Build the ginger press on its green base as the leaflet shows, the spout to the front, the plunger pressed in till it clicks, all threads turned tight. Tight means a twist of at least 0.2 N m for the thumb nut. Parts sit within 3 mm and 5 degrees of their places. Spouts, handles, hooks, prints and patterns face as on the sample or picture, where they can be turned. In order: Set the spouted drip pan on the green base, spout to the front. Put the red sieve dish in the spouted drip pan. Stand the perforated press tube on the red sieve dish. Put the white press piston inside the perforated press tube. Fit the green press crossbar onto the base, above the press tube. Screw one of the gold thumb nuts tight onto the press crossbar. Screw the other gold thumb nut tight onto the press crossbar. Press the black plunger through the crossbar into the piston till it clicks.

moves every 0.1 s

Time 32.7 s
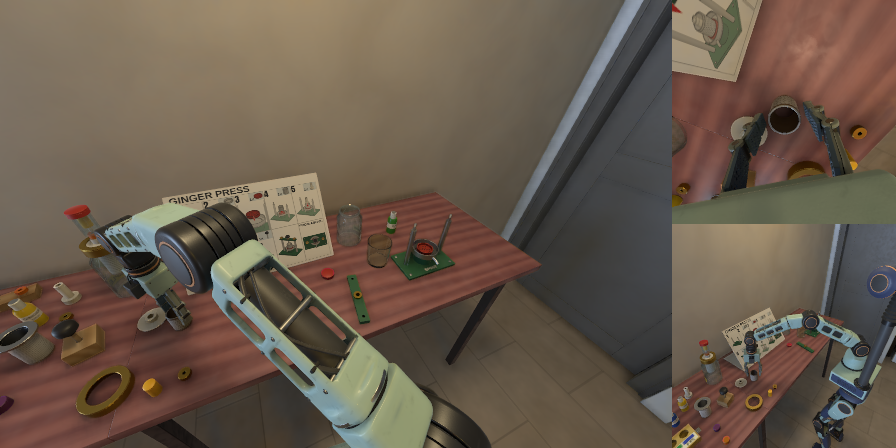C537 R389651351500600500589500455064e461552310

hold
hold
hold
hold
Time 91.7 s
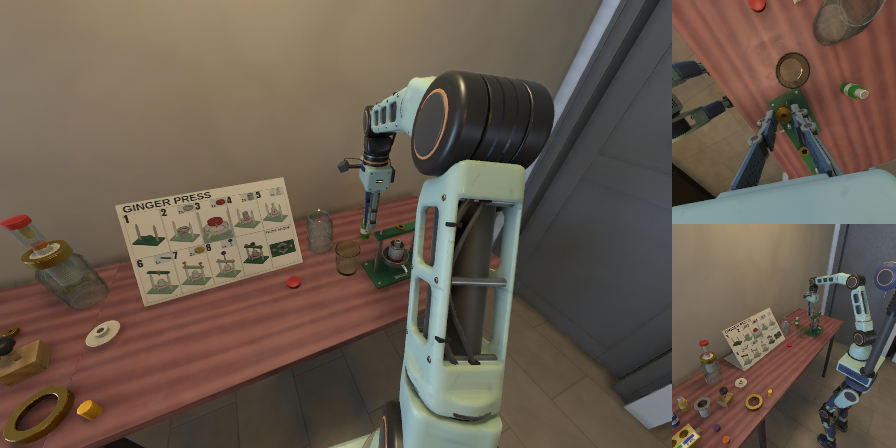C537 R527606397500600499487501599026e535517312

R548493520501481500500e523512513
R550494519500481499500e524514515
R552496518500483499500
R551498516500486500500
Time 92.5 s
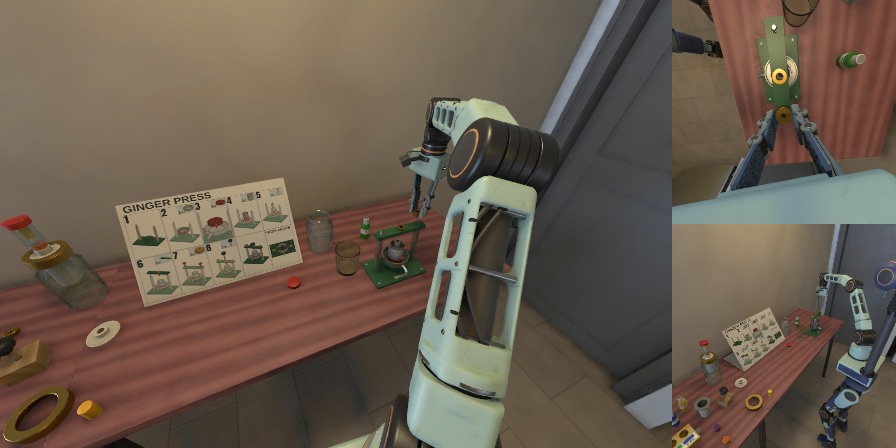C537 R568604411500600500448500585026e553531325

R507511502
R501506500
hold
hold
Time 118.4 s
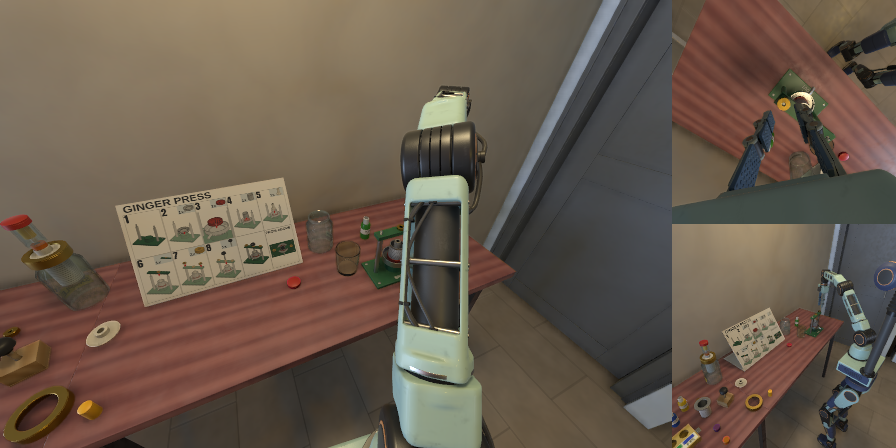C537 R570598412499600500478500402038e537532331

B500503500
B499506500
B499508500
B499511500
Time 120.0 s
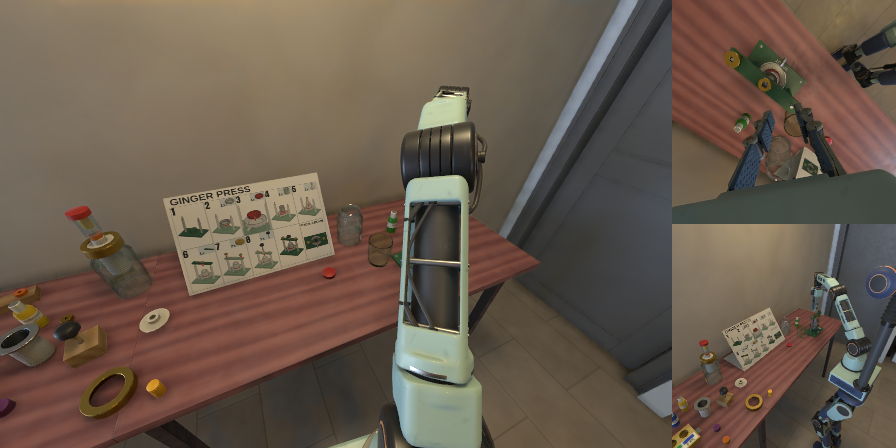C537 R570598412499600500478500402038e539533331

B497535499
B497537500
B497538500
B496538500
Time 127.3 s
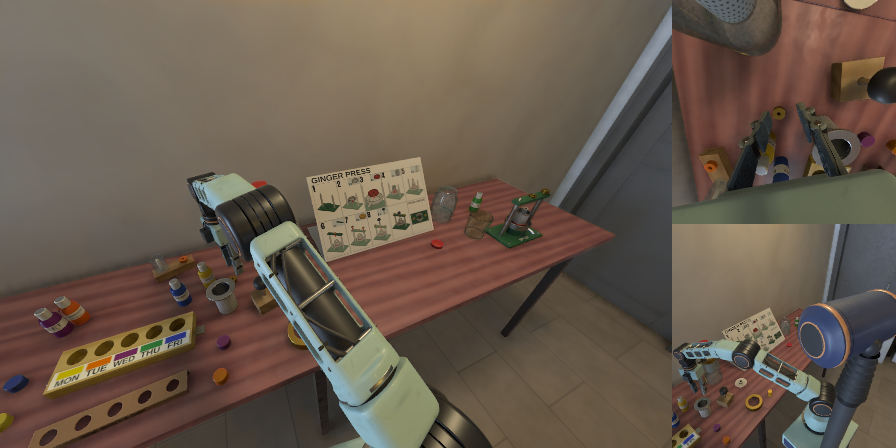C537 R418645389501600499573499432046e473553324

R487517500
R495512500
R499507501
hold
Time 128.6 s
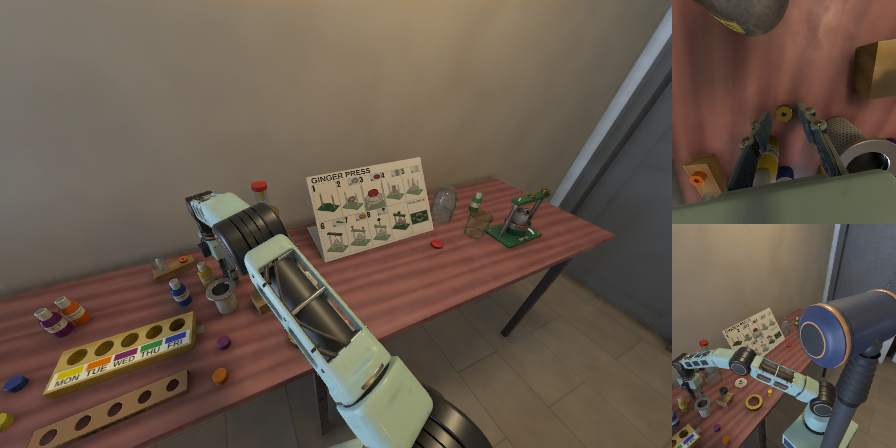C537 R413657389500600500573500432046e469562325

hold
R500501500
hold
R500500500499500500477
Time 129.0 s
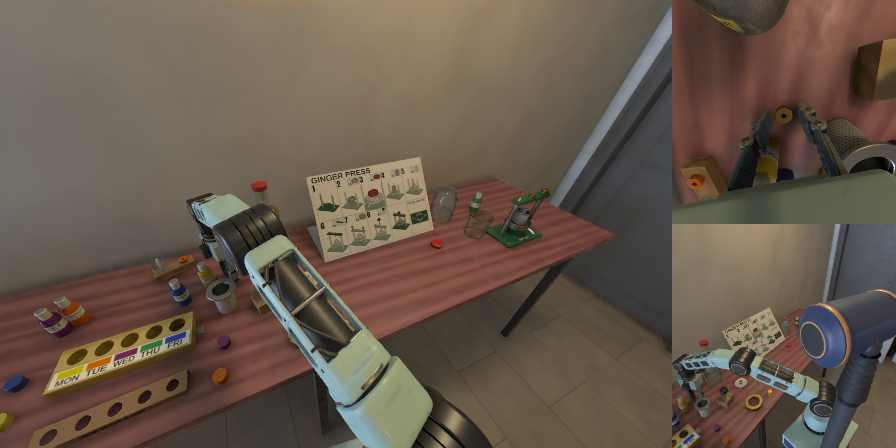C537 R413658389500600500573500432046e468562326

hold
R500500500500500500500
hold
hold
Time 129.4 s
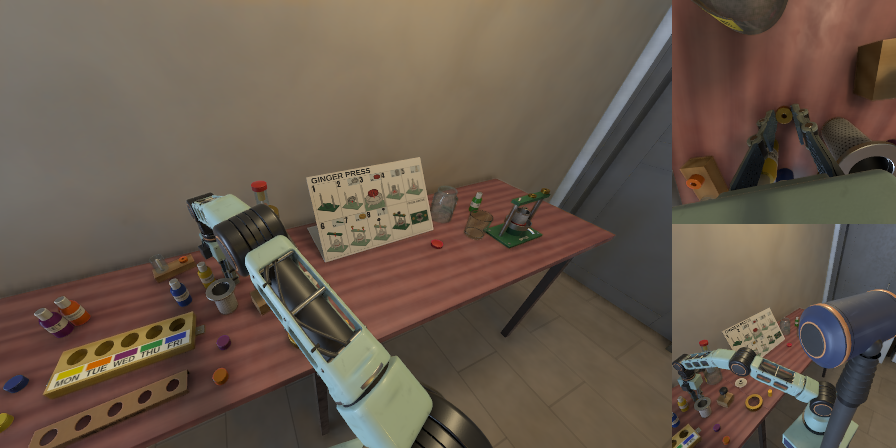C537 R413659389500600500573500432028e469563326

hold
R500500501500500500492
hold
R500500500
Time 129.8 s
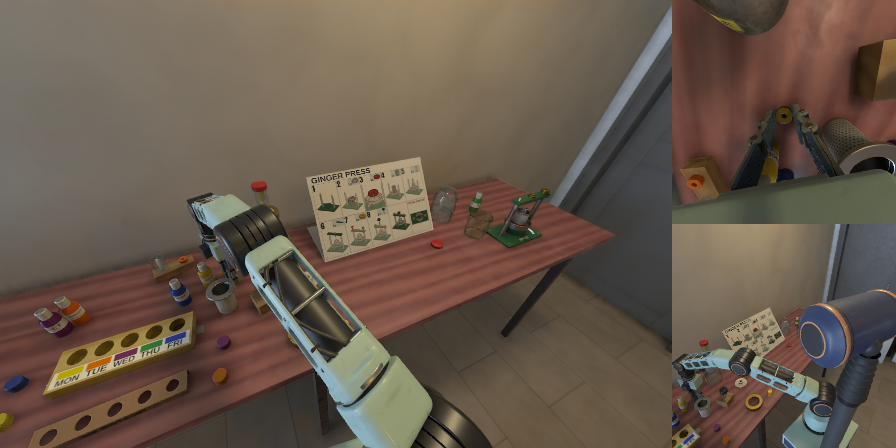C537 R413659389500600500573500432027e469563326

R500500500500500500504
hold
hold
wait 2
R500492500
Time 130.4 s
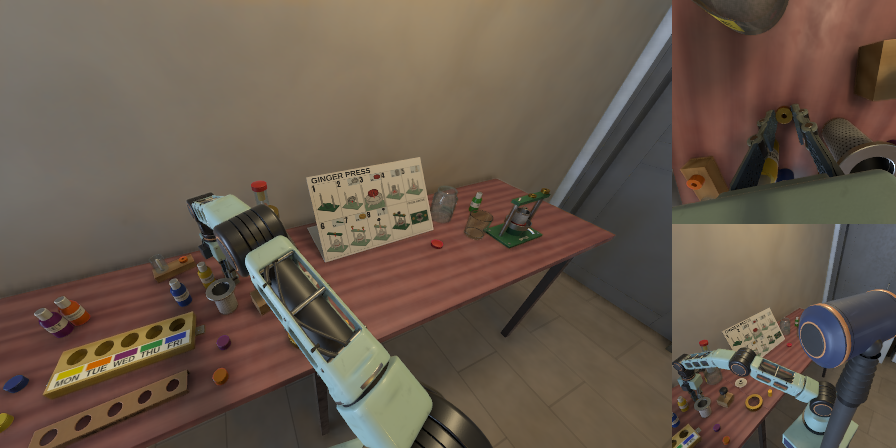C537 R413659389500600500573500432028e468563326

R502483500
R508472500500497500500
R517468501500494500500
R526468502500490500500
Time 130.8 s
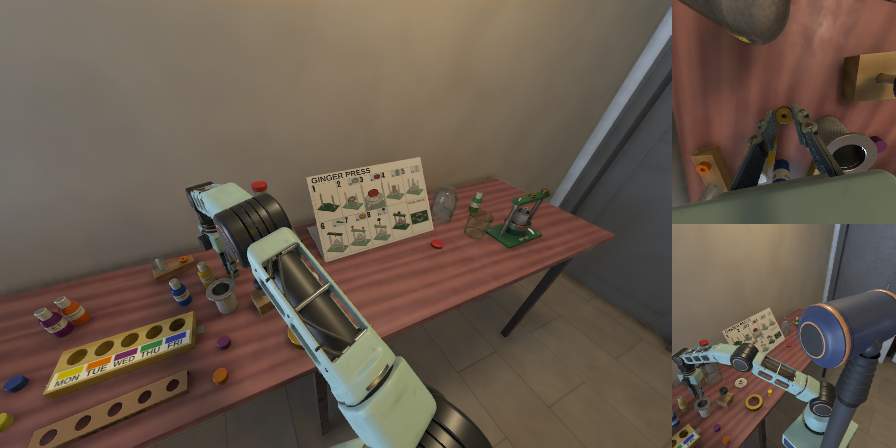C537 R416648389500600500576501435028e472555324

R533474502499486499500
R536480502499483499500
R537485502499482500500
R539487502500482500500
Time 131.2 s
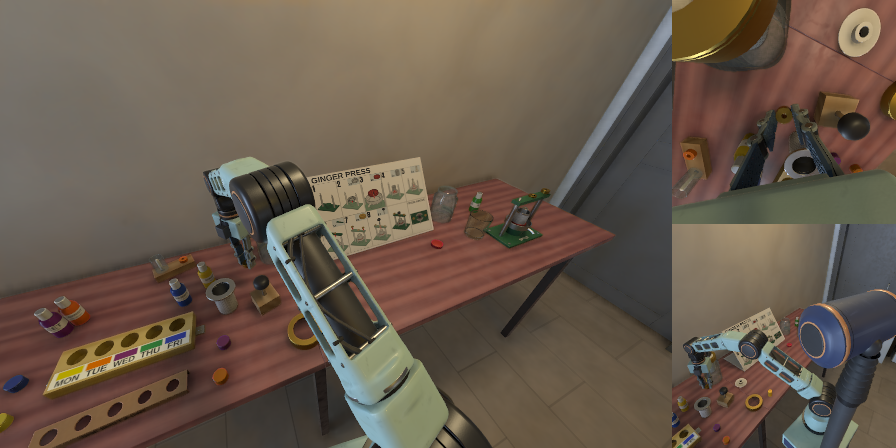C537 R431639390499600500589500455028e482542323

R538489501500482499500
R538490501500481499500
R538490501499481499500
R539490502499481500500
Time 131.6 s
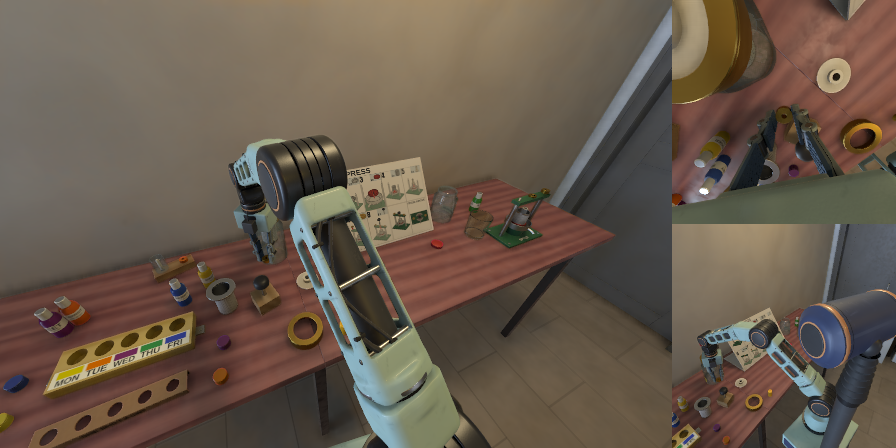C537 R448634391500600500598500482028e492533322

R539491501500481500500
R538491501500482500500
R539491501500482499500
R538492501499482499500
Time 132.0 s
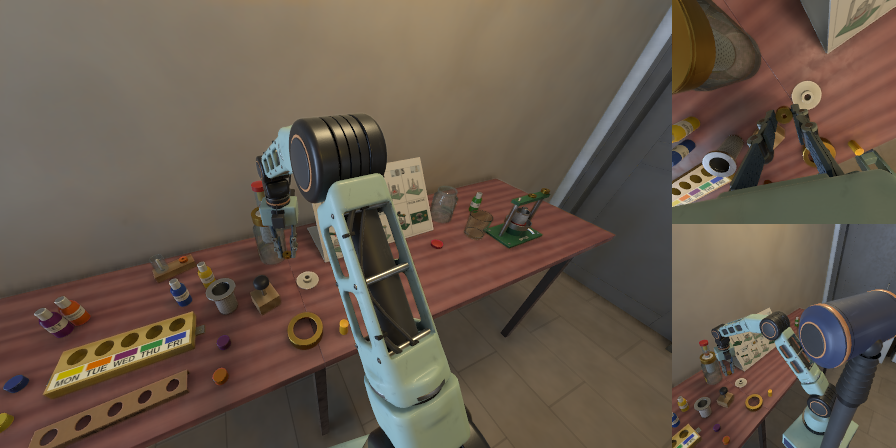C537 R463631391499600500600500506028e503526319

R539492501499481500500
R539491501500481500500
R538491500500481500500
R539492499500481499500
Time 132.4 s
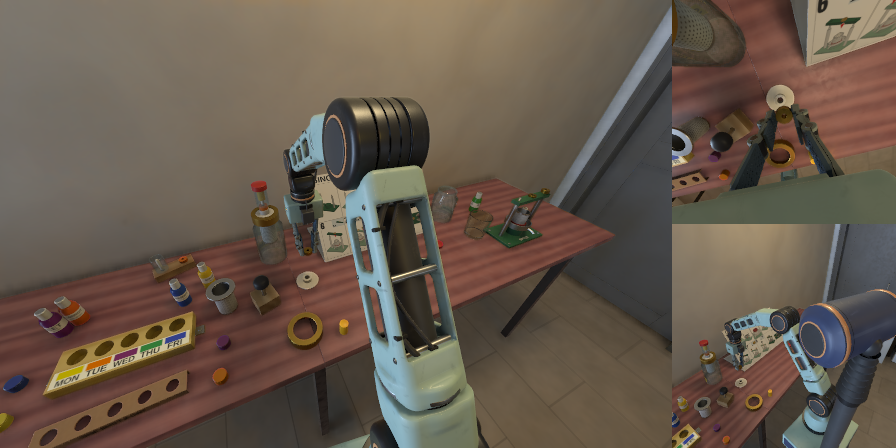C537 R482627392499600500593500537028e513521317

R539492500500482499500
R538491500500482500500
R538491499499481500500
R539491499499481499500
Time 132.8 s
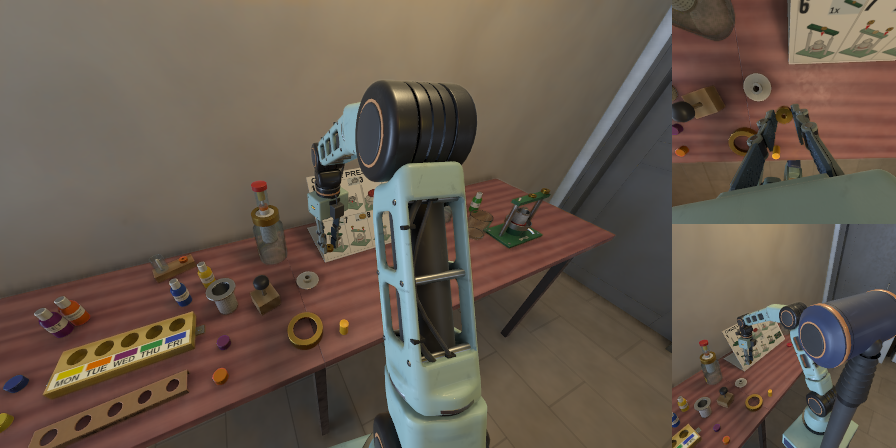C537 R498623391499600500579500562028e521518314

R539492499500481499500
R539491499500481500500
R538491498500482500500
R538491498500482499500
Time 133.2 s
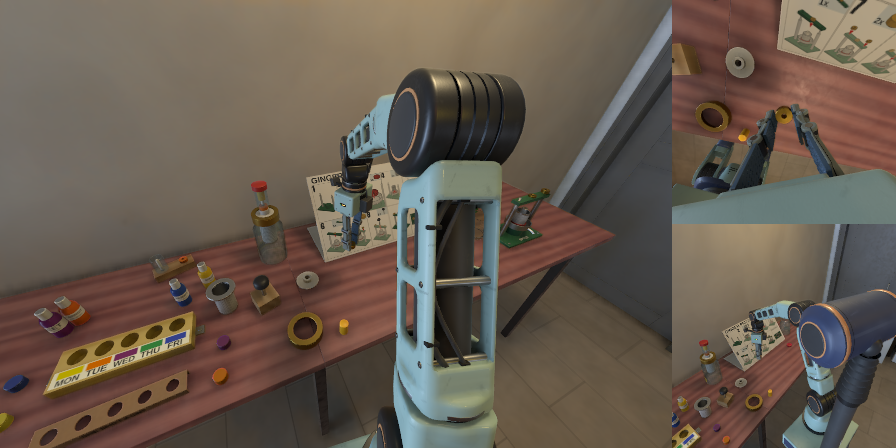C537 R513620391500600500561500579028e528516310

R538491498500481499500
R539491498499481500500
R539491497499481500500
R538490497500481500500
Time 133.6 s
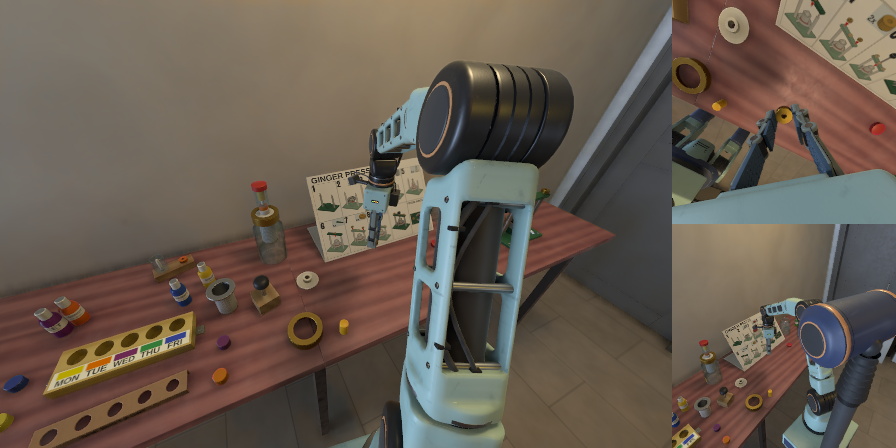C537 R532616390500600499533501594028e535515308

R538490497500481499500
R538491497500482499500
R539491497500482500500
R543489496500483500500
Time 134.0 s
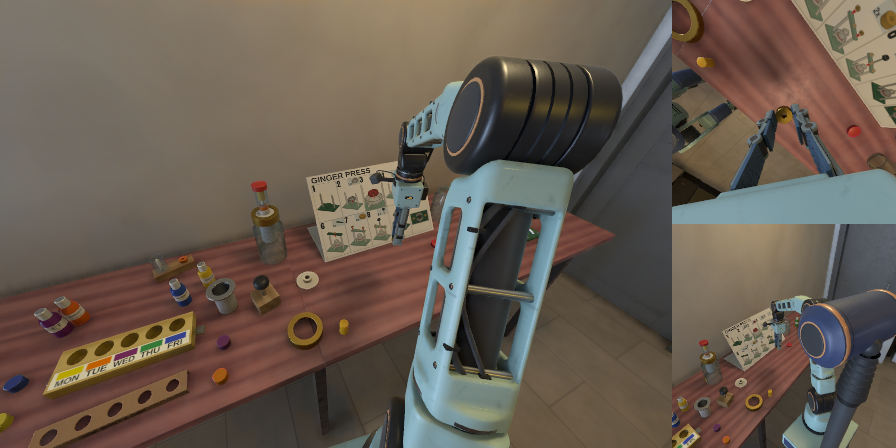C537 R546612388500600500510500600028e540514305

R547488496500485500500
R543490497500490499500
R535492497500495499500
R524494498500498499500
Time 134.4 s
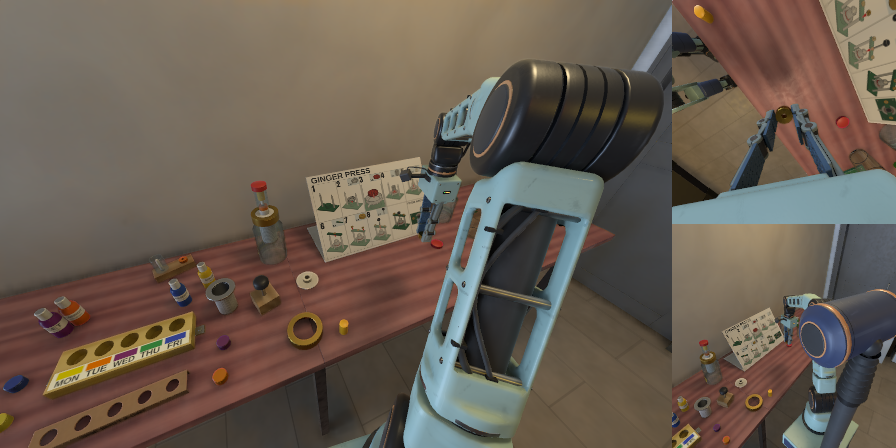C537 R565607387500600500491500600028e546515304

R515496498
hold
hold
R500500500
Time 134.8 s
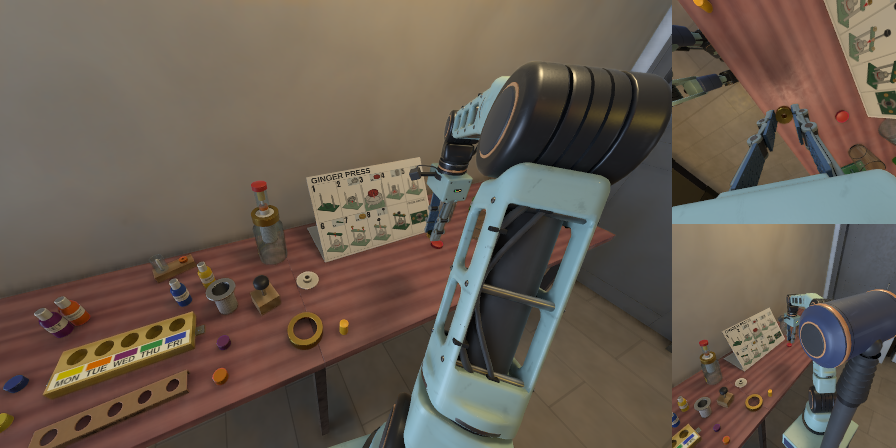C537 R571606386500600500490500600028e547515304

hold
hold
B501498500
B502495500
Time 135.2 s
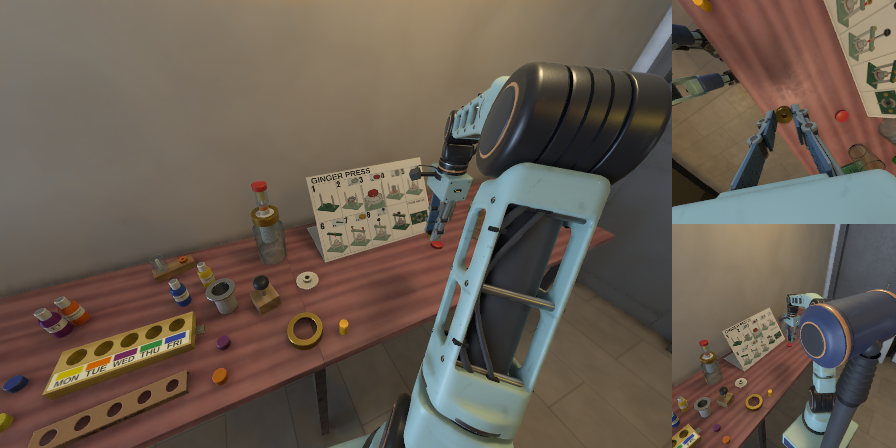C537 R571606386501600500490500600028e547515304

B503491500
B504488500
B505485500
B507482500
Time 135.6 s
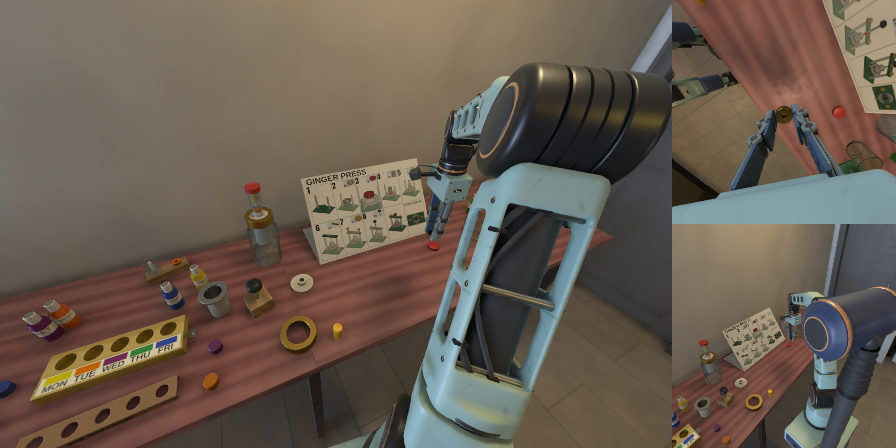C537 R571606386501600500490500600028e546515304

B508479499
B509475499
B509472499
R501500500500500501500 B510470500
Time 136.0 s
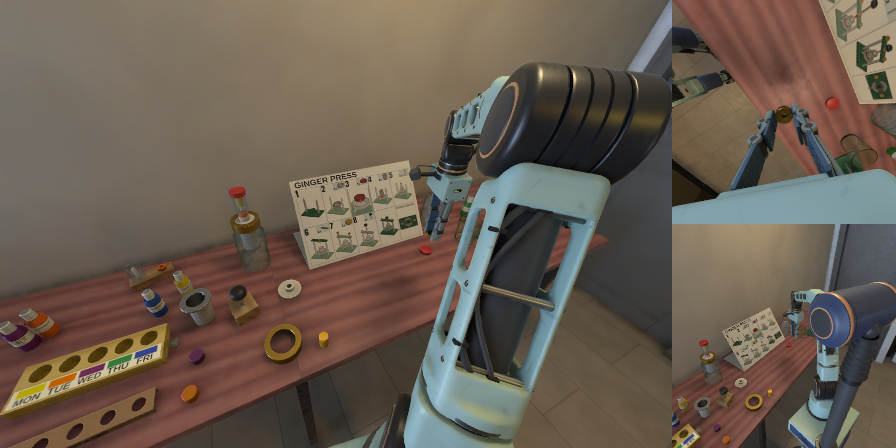C537 R571606386500600500490500600028e546515303

R500500500 B511469500
B512467500
B513465499
B513463499
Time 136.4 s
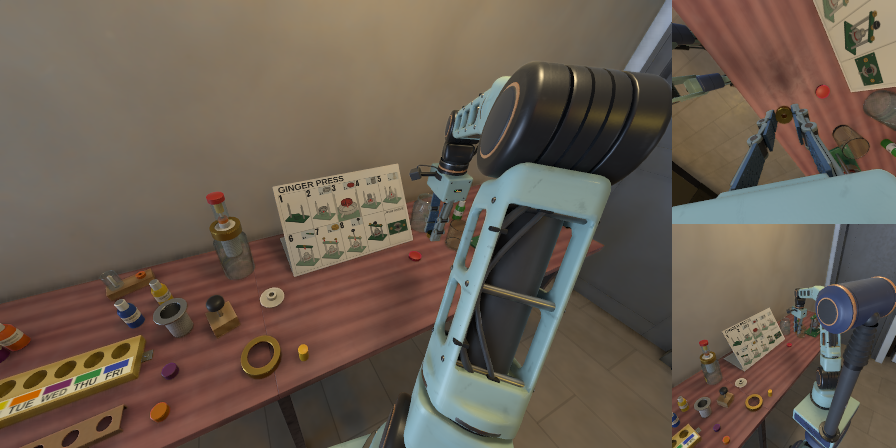C537 R571606386500600500490500600028e545515303

B514462499
B514461500
B514461500
B514461499
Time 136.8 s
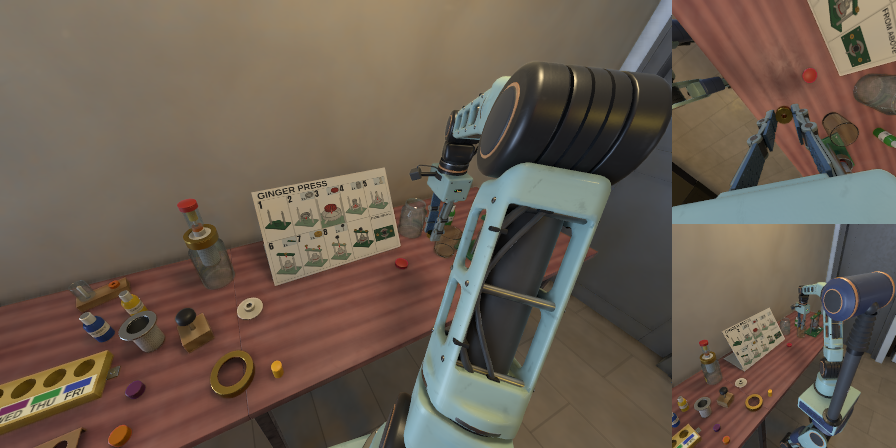C537 R571606386500600500490500600028e547515304

B514461499
B514461499
B513462500
B513464500
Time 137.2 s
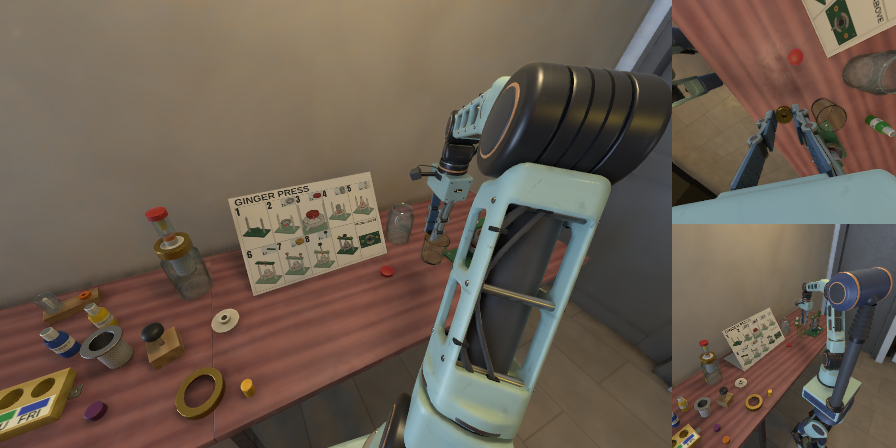C537 R571606386500600500490500600028e546515303

B513464499
B512467499
B511468500
B510471500
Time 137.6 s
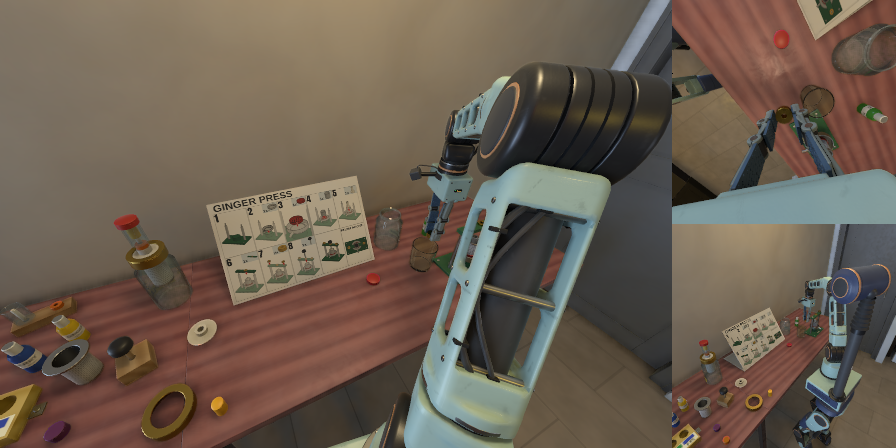C537 R571606386500600500490500600028e546515303

B509473499
B509476499
B508479500
B507482500
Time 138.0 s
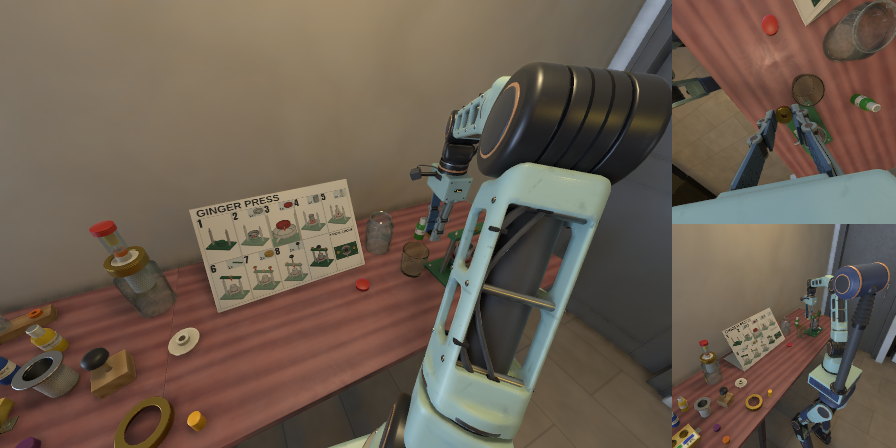C537 R571606386500600500490500600028e546515303

B505485500
B504488500
B503491500
B502495500
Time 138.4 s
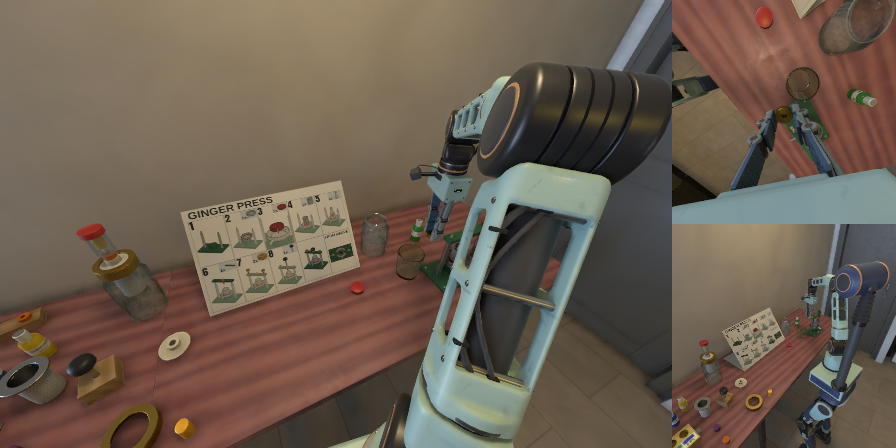C537 R571606386500600500490500600028e547515304

hold
hold
hold
hold
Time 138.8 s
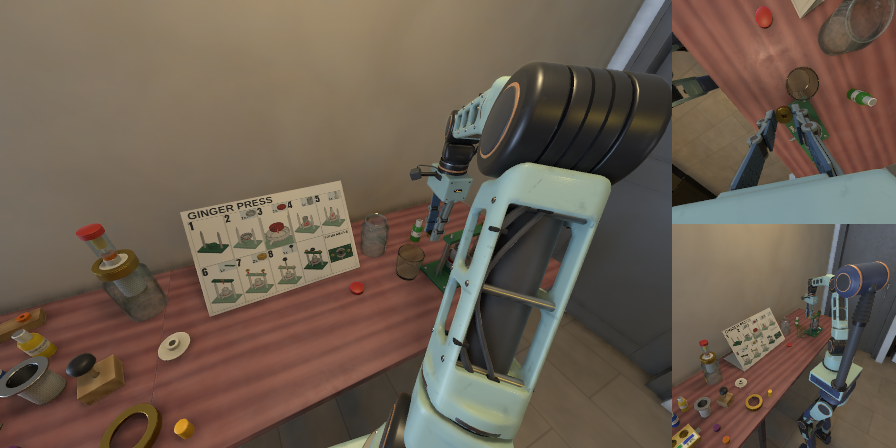C537 R571606386500600500490500600028e547515304

R501493500500498500500
R502486501500496500500
R509479504500491500500
R516477507500486500500
